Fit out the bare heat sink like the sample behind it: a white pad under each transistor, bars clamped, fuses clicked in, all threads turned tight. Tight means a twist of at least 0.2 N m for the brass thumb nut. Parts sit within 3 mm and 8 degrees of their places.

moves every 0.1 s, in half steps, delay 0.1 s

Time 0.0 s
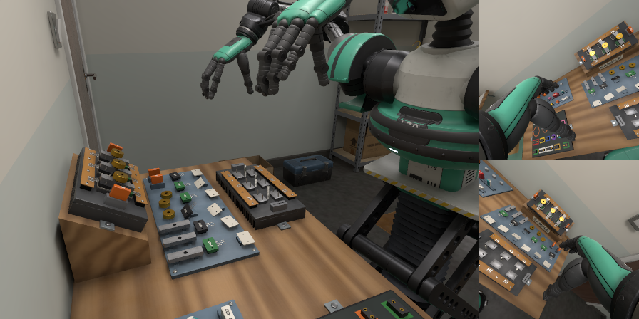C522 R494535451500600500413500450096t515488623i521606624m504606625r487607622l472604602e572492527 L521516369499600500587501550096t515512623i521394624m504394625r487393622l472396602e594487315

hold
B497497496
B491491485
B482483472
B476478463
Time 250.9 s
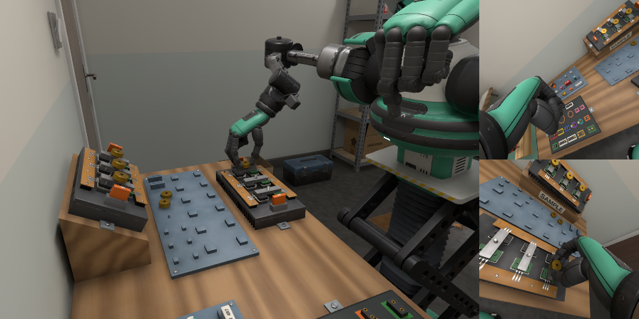C522 R503579439498600500401498486018t514530624i524564625m506563624r490543556l478542551e532516528 L545520338499600499593501537000t521456581i517452625m506457574r490460566l478462560e634510307

R500500497503624500500e440478376
R500500497503614500500t502507498i499497499m500498499e461456388
R500498497503592500500t501501500i500499500m500499500e480450412
R500498500501556498500t501499500i500501500m500501500e497456445
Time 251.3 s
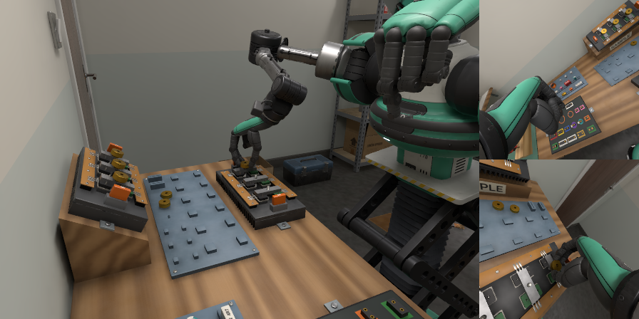C522 R503579438497600501425497566019t514529624i524563625m506563624r490543556l478542551e520510504 L545520337499600500593501537000t521456581i517452625m506457574r490460566l478462560e634510307

R500498500501502498500t501499500i500502500m500501500e506466487
R500500500501450498500t501498500i500503500m500502500e513476524
R500502503501410498500t501498500i500503500m500502500
R499498502498388499500t500496500i500504500m500504500
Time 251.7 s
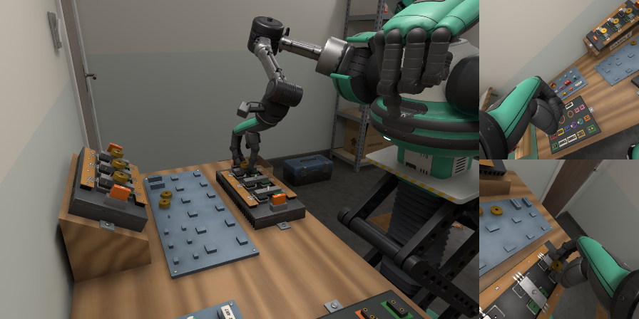C522 R503579438498600502429497571023t514528624i524565625m506565625r490543556l478542551e521503500 L545520337499600500593501537000t521456581i517452625m506457574r490460566l478462560e634510307

R502500504500378500500
R503498503500378500500r500499501l500499501e564556632
R502498501500382500500i500501500r501497503
R499500502500388500500t501500500m500501500r500498506l501498505
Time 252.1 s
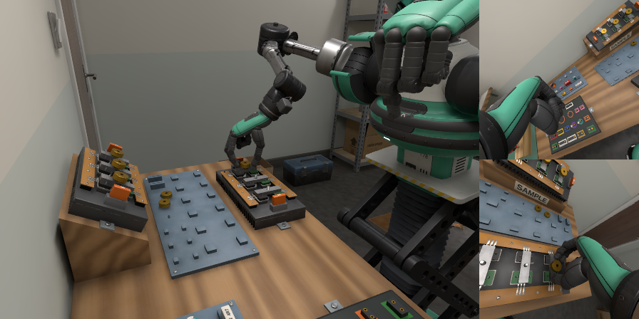C522 R503579439498600502400498495030t514524624i524569625m506569625r490542556l478541551e530509523 L545520338499600500593501537000t521456581i517452625m506457574r490460566l478462560e634510307

R499500502499398502500l501499504
R497498500497406500500r500500503l501498504
R497498500498412499500r500500502l500500504
R496498502498414499500r500500502
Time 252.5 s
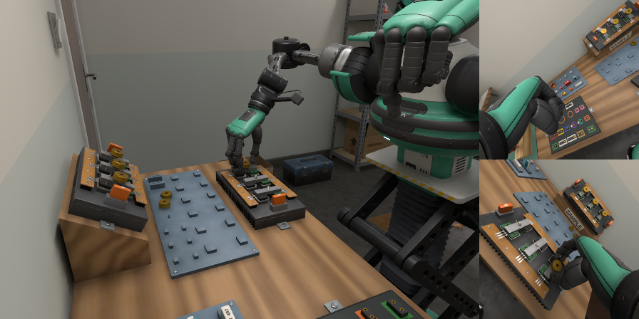C522 R503579439497600502430500428031t515524624i524570625m506570625r490540562l478539556e542518538 L545520337499600500593501537000t521456581i517452625m506457574r490460566l478462560e634510307

R496500502498416499500r500500502l501500502
R497500500498414499500r500500502l501500501e482504485
R498500499498408499500r500500502
R498500499498402499500r500500502
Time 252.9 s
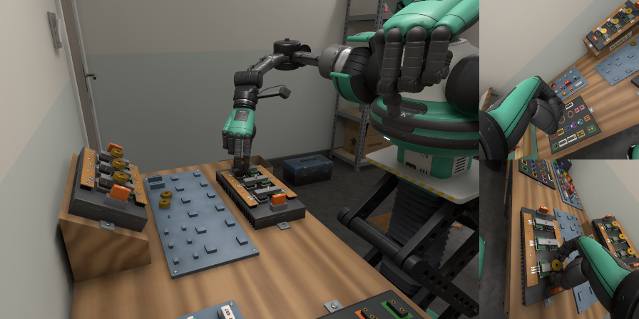C522 R503579439498600502485501401031t515524624i524570625m506570625r490540564l479539559e542519538 L545520338499600500593502537000t521456581i517452625m506457574r490460566l478462560e634510307

R498496499500392500500
R501498498500382500500
R501498498498376499500
R500500497501376498500
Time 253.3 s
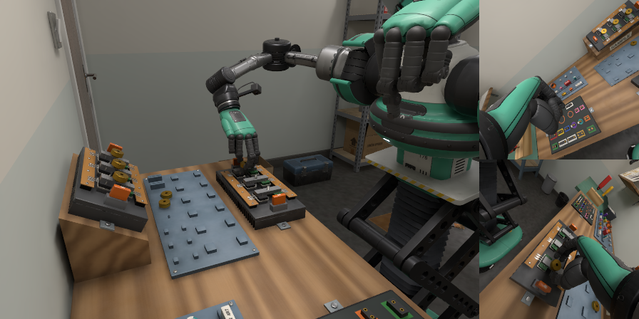C522 R503579439499600501558501419031t515524624i524570625m506570625r490540566l479539559e531518526 L545520338499600500593501537000t521456581i517452625m506457574r490460566l478462560e634511307

R500500497501376498500e447492398
R501500498502376501500t500502500i500498500m500499500e457484399
R503500500502376501500t500505500i500495500m500496500e469480406
R502502501502378501500
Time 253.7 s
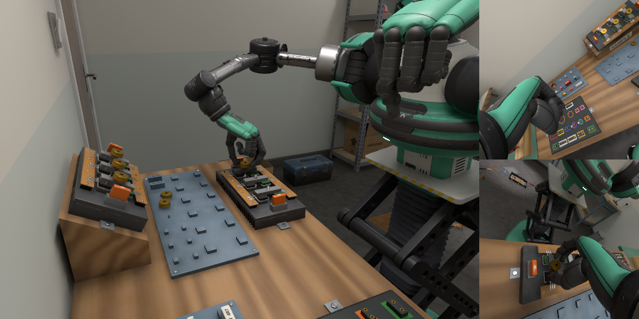C522 R503579438500600499600499494030t515524624i524569625m506570625r490540566l479539559e520517506 L545519337499600499593501537000t521456581i517452625m506457574r490460566l478462560e634510307

R499500502502398501500t500504500i500495500m500496500e488486443
R499500502503424503500t500501500i499499500m499500500
R499498502503458503500t500507498i499497499m500498499r500500499l500500499
R500498500502484501500t501512496i499493498m500496498r500500497l500500497
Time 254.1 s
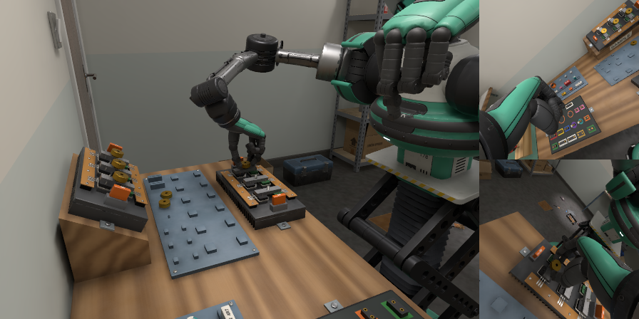C522 R503579438501600501578499562022t515528624i524565626m506565625r490540566l479539559e517514494 L545520337499600500593501537000t521456581i517452625m506457574r490460566l478462560e634510307

Rt500507498i499495499m500498499
Rm500498500r500500497
R502500501502504501500t500508498i499494498m500497499r500500497l501501498
R502500501500522500500t501510498i499493498m500496499l501501498
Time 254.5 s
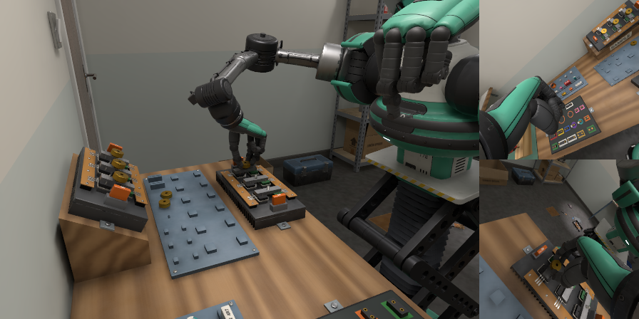C522 R503579438500600501574499567020t515530624i524565626m506564624r490540563l479539556e517514493 L545520337499600500593501537000t521456581i517452625m506457574r490460566l478462560e634510307

R500500500500548500500r500500497l501501498
R499500502500582500500l500500498e506508536
R499500502500608500500r500501497l500500498
R500498503500620500500t501511497m500496499l500500498e524504580
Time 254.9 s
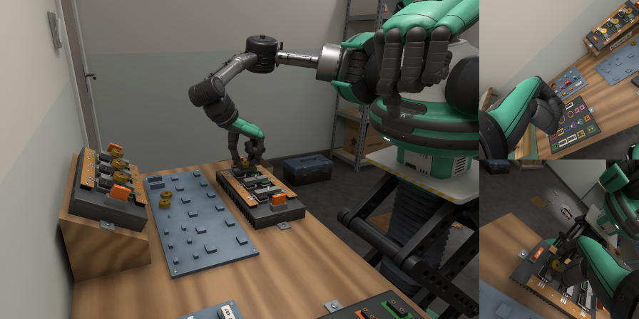C522 R503579438500600502595499530019t515530624i524564625m506564624r490540559l479540554e518516500 L545520337499600500593501537000t521456581i517452625m506457574r490460566l478462560e634511307

R500500503499622502500t502513496i499492498m500495498r500501498l500501498
R502500501499622502500t502515496m500494498r500501498e544502597
R502500501497622500500i499491498
R502498501497624500500t503515495r499501499l500501499
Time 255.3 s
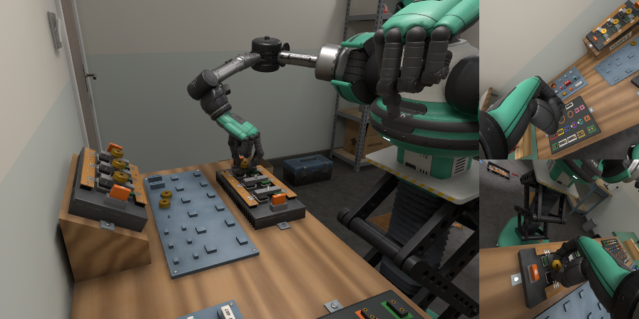C522 R503579439499600501590501455018t514531624i524564625m506564624r490541557l478541552e523517515 L545520337499600500593501537000t521456581i517452625m506457574r490460566l478462560e634510307

R502500501498622499500r499502499e569508592
R502500501500612500500t503514496i498493498
R500500500499602502500
R501500498499594502500t503512497m499495499
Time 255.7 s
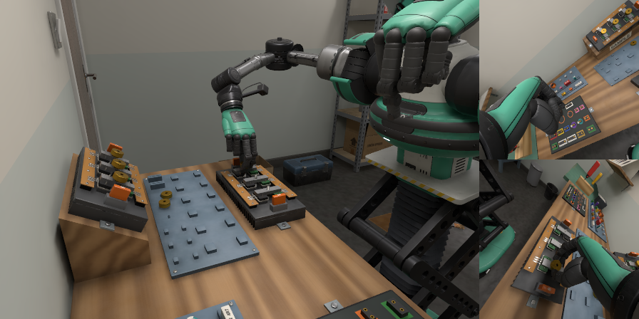C522 R503579439500600501524501403018t515531624i524564626m506564624r490543556l478542551e536518533 L545520338499600500593501537000t521456581i517452625m506457574r490460566l478462560e634511307

R503498500499590502500
R503500500500586500500m500496499
R501500498500586500500t502512497i499493498
R500500500500590500500t502511497i499494498m500497498
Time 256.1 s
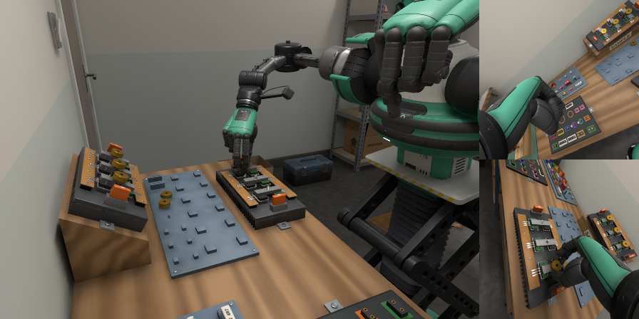C522 R503579439498600501460500408018t515530624i523564626m506563625r490543556l478542551e544521540 L545520338499600500593501537000t521456581i517452625m506457574r490460566l478462560e634511307

R500500500500592500500t502510497
R500500500501600498500t502509497i499495498
R500500500503610500500t502511497i499494498
R498500499503618500500t502515496i499491498m500494498
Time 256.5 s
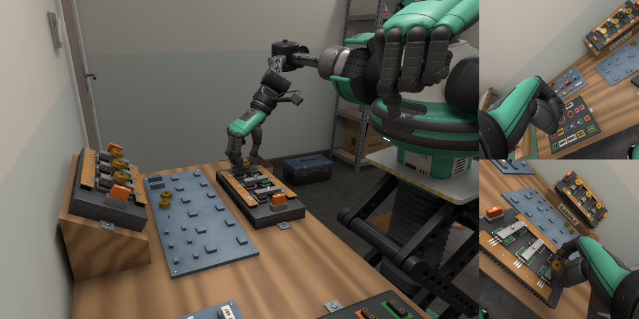C522 R503579439498600500412499453019t515530624i524564625m506564624r490543556l478542551e539519535 L545520338499600500593501537000t521456581i517452625m506457574r490460566l478462560e634511307

R498500499502622501500
R498500499503624500500t503516495m500494498e427484376
R500500497504624498500e444474371
R501500498504610498500t502508498i499497499m500498499e465460389
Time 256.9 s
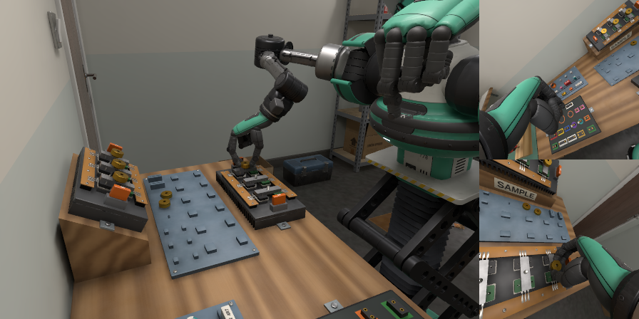C522 R503579438498600499407498536018t514530624i524563626m506563624r490543556l478542551e523515514 L545520337499600499593501537000t521456581i517452625m506457574r490460566l478462560e634511307

R500498500504586501500t500499500i500501500m500500499
R500498500503538500500m500501500
R500500500504484498500t500498500i500501500m500501500e502492504
R500500503501434498500t501498500i500502500m500502500
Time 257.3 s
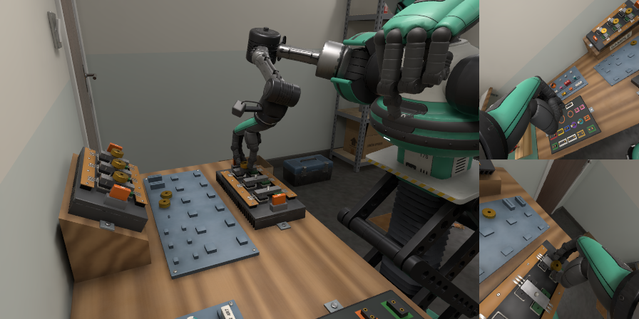C522 R503579438497600501442498581021t514529624i524565626m506565624r490543556l478542551e519511499 L545520337499600500593501537000t521456581i517452625m506457574r490460566l478462560e634510307

R500500503501400498500t501497500i500504500m500503500e529490577
R502498501500384500500t500496500m500503500
R502498501500378500500m500501500
R502500504500380500500t500499500i500502500m500501500r500499502l500499501e574534620
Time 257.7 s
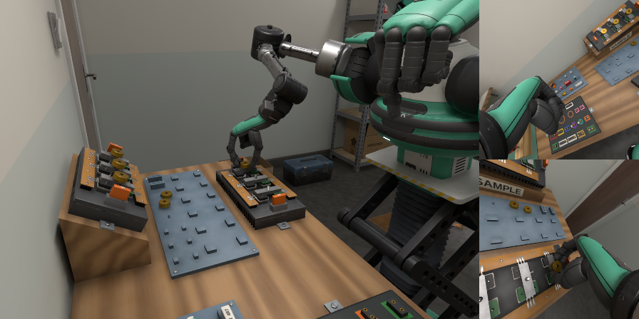C522 R503579438498600501405498532027t515525624i524568626m506567624r490543556l478542551e524509513 L545520337499600500593501537000t521456581i517452625m506457574r490460566l478462560e634510307

R500500503500382500500m500501501r500498506l501498505
R500498500499390502500m500502501r500499504l500498504
R499498502499402502500r501497504l501498504
R499500502497410500500r501498504l501499504
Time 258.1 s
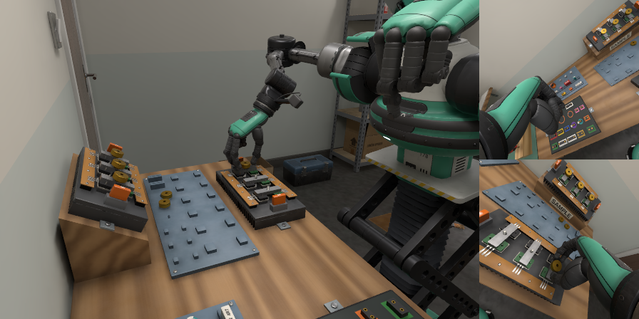C522 R503579439498600502413499451030t514524624i524570626m506569625r490541560l478540554e538517535 L545520338499600500593501537000t521456581i517452625m506457574r490460566l478462560e634510307

R497500500498412499500
R497500500498414499500r500500502l500500503
R496498502498414499500r499500502
R496498502498412499500r499501501
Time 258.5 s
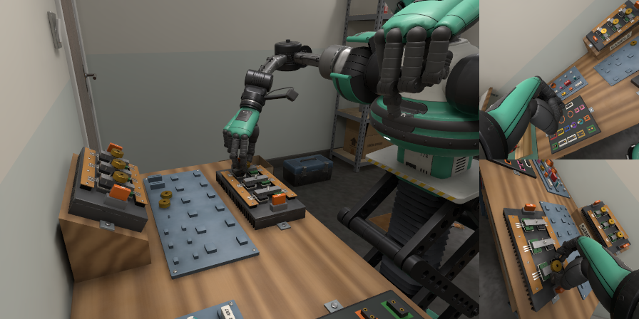C522 R503579439498600501460501408031t514524624i524570626m506570625r491539564l479539558e544520539 L545520337499600500593501537000t521456581i517452625m506457574r490460566l478462560e634510307

R497498500500406500500t501499500r500501501e463500469
R500500500500400500500r500501501
R501500498500388500500
R500498497500380500500
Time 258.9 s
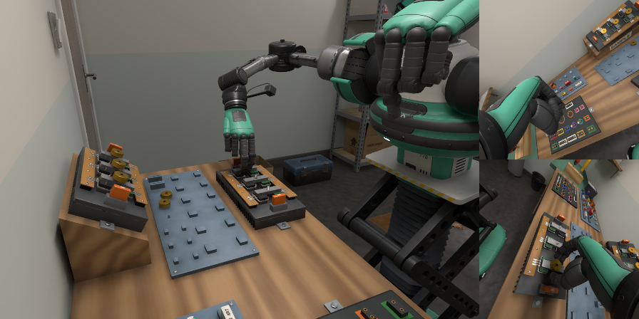C522 R503579439499600501526501403031t515524624i524570626m506570625r490540565l478539559e537520533 L545520338499600500593501537000t521456581i517452625m506457574r490460566l478462560e634511307

R500500497501376498500
R501500498501376498500e439494399
R501500498500376500500
R501500498502376501500t500503500i500495500m500496500e462480402
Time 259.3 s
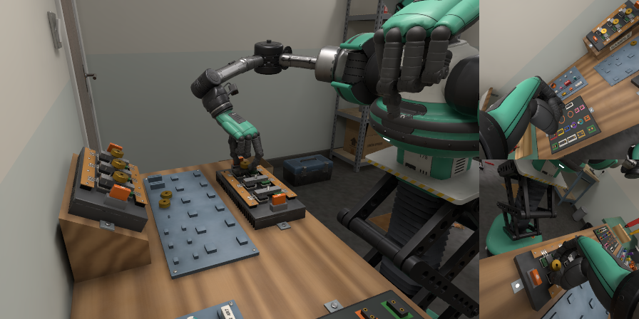C522 R503579439500600500591500458032t515523624i524570626m506570625r490540566l478539559e523519515 L545520337499600500593501537000t521456581i517452625m506457574r490460566l478462560e634511307

R501500498503376500500t500504500i500494500m500495500
R500498500503384503500t500504500i500494500e481482424
R499500502502406501500t500504500m500497500
R500500503502442501500t500504500
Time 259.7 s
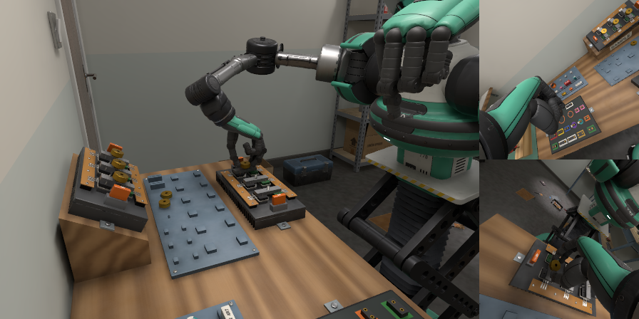C522 R504579438501600500591499542024t515527624i524565626m506565625r490540566l478539559e517517497 L545520337499600500593501537000t521456581i517452625m506457574r490460566l478462560e634510307

R499500502502496501500t500503499i499495498m500498499
R499500502502546501500t500508498i499492498m500496499r500500497l501501498
R499500502502588501500t501510497i499492498m500496498e508506541
R499500502500612500500t502511497i499491498m500495498r500500497l501501497
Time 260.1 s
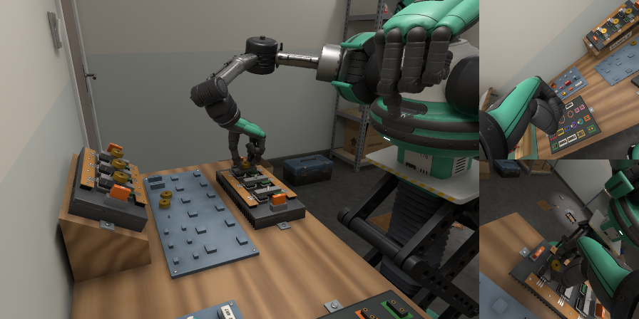C522 R504579438500600501586499551020t515529624i524564626m506563625r490540565l479539559e517517496 L545520337499600500593501537000t521456581i517452625m506457574r490460566l478462560e634510307

R499500502500622500500t503513497m500494498r500500497e527504583
R497500503500624500500t503514496i498490497m500494498l500500498
R500498503500624500500t504515496r500500497l500500498e550500602
R500500503499624502500t504512496m500495498r500500497l500500498
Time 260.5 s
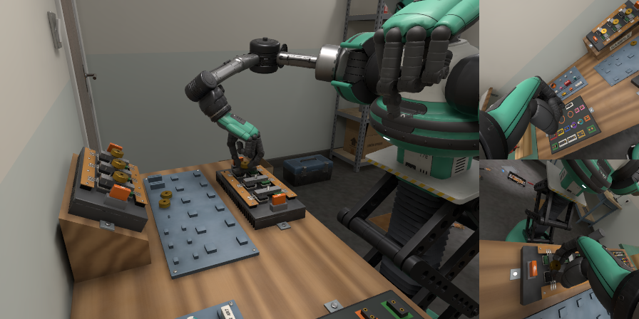C522 R503579438500600501595500470018t514530624i525563626m506562625r490540562l479540556e522518511 L545520337499600500593501537000t521456581i517452625m506457574r490460566l478462560e634510307

R500500503499624502500t504510497i498492497m500496498l500501498
R500498503499620502500t504509498i498492498m500497499r500501497l500501498
R502498504497610500500l500501498e564506570
R502498501497602500500t504512497i498490498m500495499l500501498
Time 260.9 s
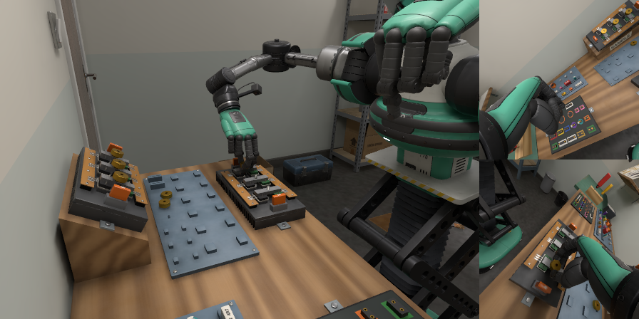C522 R503579439499600501538502407018t514530624i524564626m506562624r490541558l478541553e534520530 L545520337499600500593501537000t521456581i517452625m506457574r490460566l478462560e634510307

R502500501499594502500i498490497m500495498r500501499
R503500500499590502500t504510497i498491497m500496498
R504500501499588502500t503506499i499493498m500499499r499501499
R503500500502590501500t503505499i499494498r499501499
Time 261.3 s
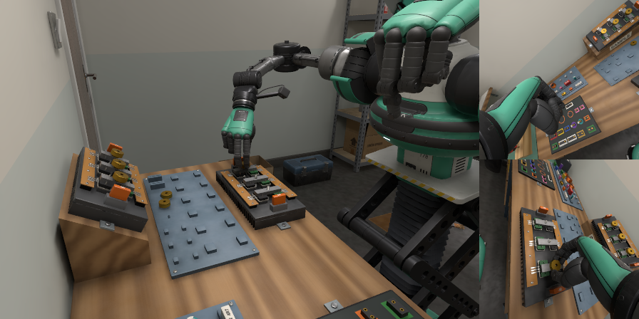C522 R502579439499600501462500408018t515529624i524563626m506562624r490542557l478542551e544521540 L545520337499600500593501537000t521456581i517452625m506457574r490460566l478462560e634510307

R503500500502592501500t503507498
R503500500500594503500t503508498i498493498m500497499
R501500498500602503500t504509498i498492498e441474445
R501500498502612501500t504513496i498490497m500495498
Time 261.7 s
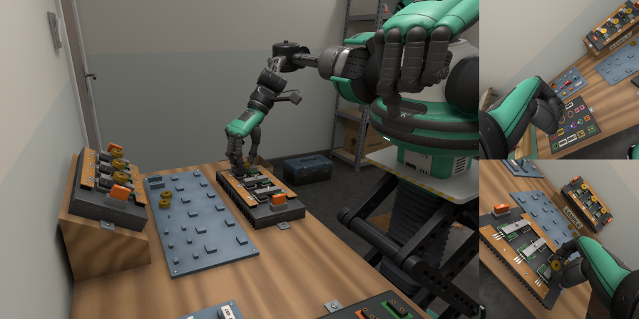C522 R503579439498600501417499444019t515529624i524564626m506562624r490542556l478542551e541520537 L545520337499600500593501537000t521456581i517452625m506457574r490460566l478462560e634510307

R500498497502620501500t504514496
R500498497502624501500m500496499r500501500e420476378
R500498497502624501500e435478375
R501498496503620503500e453466382
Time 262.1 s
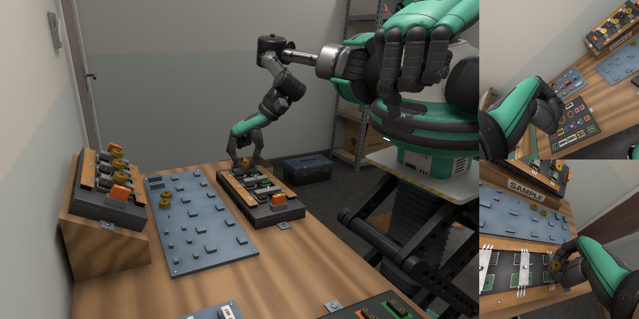C522 R503579439499600501403499524018t515529624i524563626m506561624r490543556l478542551e525515517 L545520338499600500593501537000t521456581i517452625m506457574r490460566l478462560e634511307

R501498496503598503500t504513497m500497499e475450403
R500498497502572501500t504512497i499492498e492448428 Le500500500
R498498499500540500500t504511497m500497499
Rt504510498m500497499
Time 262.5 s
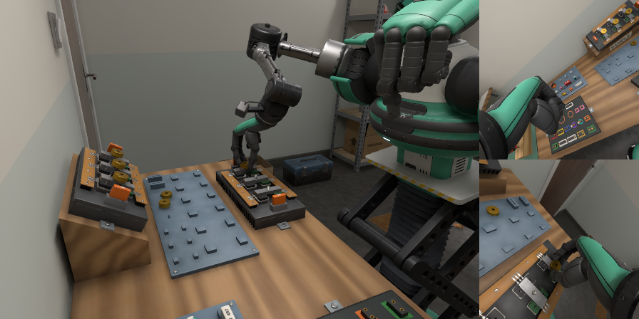C522 R503579438498600502441498581018t515529624i524563626m506562625r490543556l478542551e519506498 L545519337499600500593501537000t521456581i517452625m506457574r490460566l478462560e634510307

Rt504508498i498493498m500498499
Rt504507498m500499499
R498498499502498501500t503505499i499495499m500499500
R498498499502478501500t501502500i500498500
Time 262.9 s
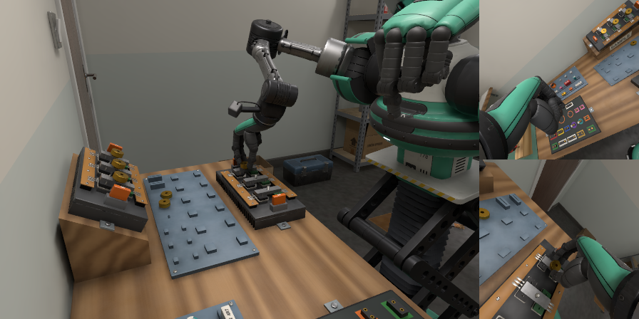C522 R503579438498600501447498585019t515529624i524563626m506562625r490543556l478542551e519505497 L545520338499600500593501537000t521456581i517452625m506457574r490460566l478462560e634511307

R498500499500454500500t500499500i501500500m500500501e510486522
R498500499500424500500i500501500m500501500
R500500500500400500500t500498500i500502500m500502500
R502498501500390500500t500498500i500503500m500502499e540506599
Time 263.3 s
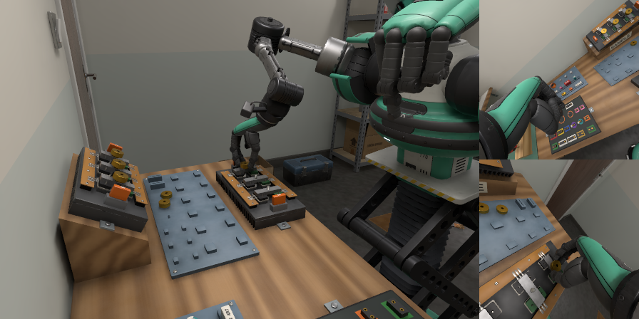C522 R503579438498600502424497565021t515528624i525564626m506563626r490543556l478542551e521503502 L545520337499600500593501537000t521456581i517452625m506457574r490460566l478462560e634511307

R502498501500390500500t500495500i500506499m500505499r500499501l500499501e549528612
R500498500500388500500t500497500m500505500r500500503l500500503
R499500502500390500500r500498506l500499504e569572616
R499500502499394502500i499501500r500499503l501497504
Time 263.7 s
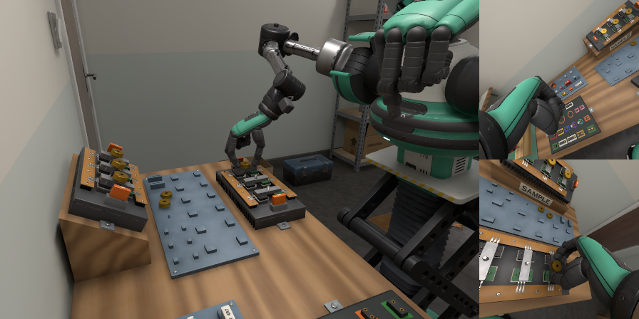C522 R503579439498600502400498491030t515524624i524570625m506568625r490542557l478541552e531509524 L545520337499600500593501537000t521456581i517452625m506457574r490460566l478462560e634511307

R499500504497400500500r500497504l501498504
R499498502498406499500r500499505l501499504
R499498502498412499500i500499500
R499500502498414499500r500500502
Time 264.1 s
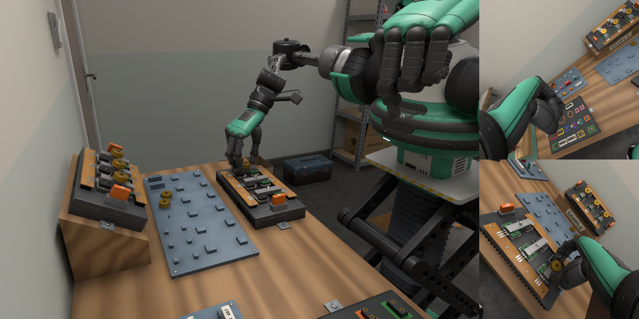C522 R503579439498600502432500427032t515523624i523571625m506570625r490540563l478539558e543519538 L545520338499600500593501537000t521456581i517452625m506457574r490460566l478462560e634511307

R497500500498416499500r500500501
R497498500498416499500
R497500500498408499500
R498500499500398500500
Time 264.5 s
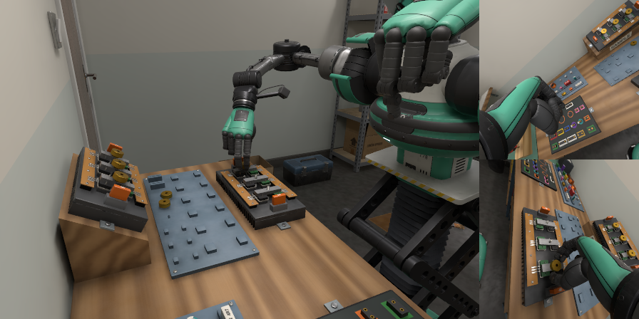C522 R503579439499600501487501401031t515523624i524570625m506570625r490540566l479539559e542519538 L545520338499600500593501537000t521456581i517452625m506457574r490460566l478462560e634511307

R500498497500390500500
R500498497498388499500
R501500498498388499500t500504500i500495500m501495500
R501500498500388500500
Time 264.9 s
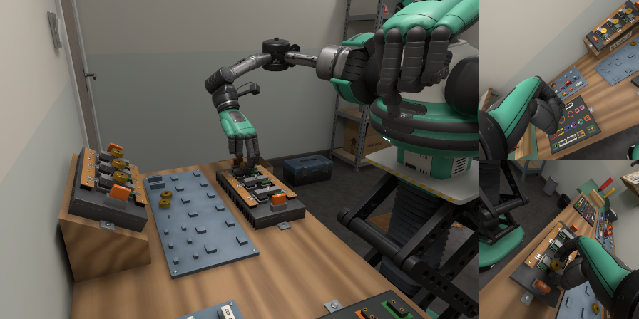C522 R503579439499600501559501420031t515523624i524570625m506570625r490540566l479539559e530518526 L545520337499600500593501537000t521456581i517452625m506457574r490460566l478462560e634511307

R501500498500400500500t500504500i500495500m500495500
R501500498501422498500t500504500i500497500m500497500e469494435
Rt500501500i500499500m500499500
R499498502502510501500t500506499i499497499m500497499r500500499l500500499
